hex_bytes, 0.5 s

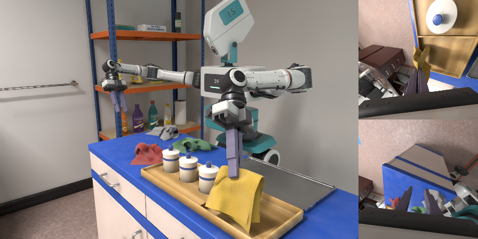R -309 278 1356, 30 87 -40, 64 13 76, 40. L 129 274 570, -8 77 -64, 68 51 53, 3. Base. Camera 404, 0 24 97, 100 1 0

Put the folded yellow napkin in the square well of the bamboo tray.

800800800800800800B0382794F85D8687FB7CFFFF800800800
